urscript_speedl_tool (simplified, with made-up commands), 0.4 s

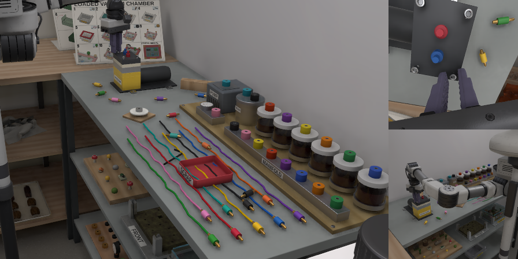R -277 537 1903, 0 100 0, -62 0 -79, 16. Base. Camera 680, 2 41 91, 100 -5 0

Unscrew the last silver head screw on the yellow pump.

speedl(in_tool([0.000, -0.001, 0.000, 0.00, -0.01, 2.05]), a=5)
rq_move(218)
set_base([0.000, 0.000, 0.000])
